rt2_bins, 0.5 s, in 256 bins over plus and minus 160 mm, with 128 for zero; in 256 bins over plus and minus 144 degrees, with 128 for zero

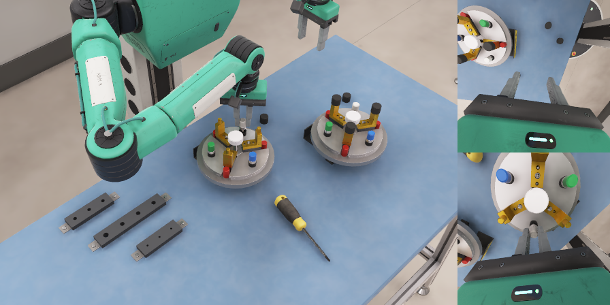R 408 -67 124, 0 -1 -100, -71 -71 0, 17. L 395 181 246, 0 -1 -100, -100 0 0, 56. Base. Camera 1135 -741 1116, -50 43 -75, 66 75 0

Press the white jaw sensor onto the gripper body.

0 128 128 118 128 128 128 255 128 128 128 128 128 128 124 128 128 128
